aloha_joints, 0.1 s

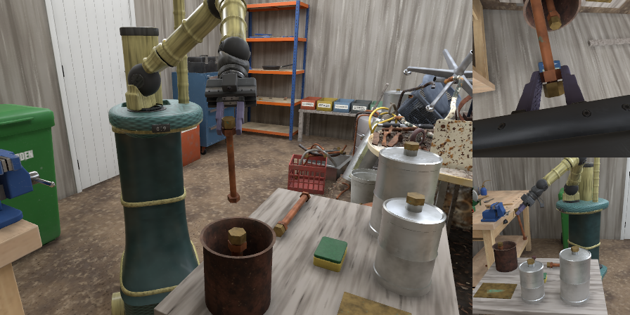R joints -62 48 -57 103 -155 -10 -151, 656 152 346, 69 -25 -67, 38 93 4, 29. Torso joints 692. Camera 1297 -24 500, -91 27 -31, 29 96 0
[-1.085, 0.837, -0.991, 1.802, -2.705, -0.174, -2.630, 0.27, 0.692]

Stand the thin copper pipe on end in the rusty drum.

[-1.025, 0.873, -0.998, 1.766, -2.728, -0.043, -2.661, 0.00, 0.692]
